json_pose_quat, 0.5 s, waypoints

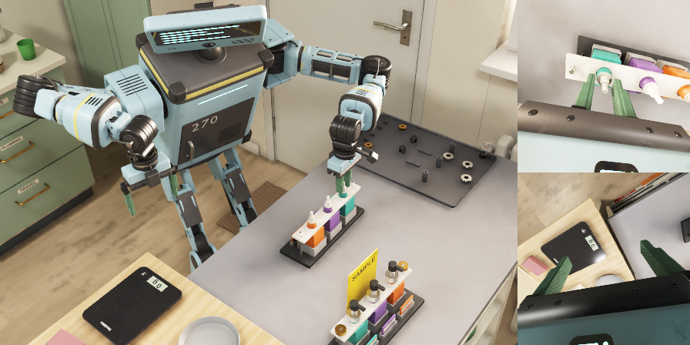R 403 -362 324, 0 0 -100, 0 100 0, 110. L 488 200 138, 0 -1 -100, 29 -96 1, 28. Base. Camera 1574 -738 1362, -67 40 -63, 55 83 -6
{"right": {"position": [0.403, -0.362, 0.324], "rotation": [0.001, 0.000, 1.000, 0.000], "gripper": 0.110}, "left": {"position": [0.488, 0.200, 0.138], "rotation": [0.007, 0.989, 0.148, 0.001], "gripper": 0.028}, "base": [0.000, 0.000, 0.000]}

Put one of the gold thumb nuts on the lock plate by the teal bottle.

{"left": {"position": [0.462, 0.222, 0.189], "rotation": [0.007, 0.978, 0.209, 0.000], "gripper": 0.040}}
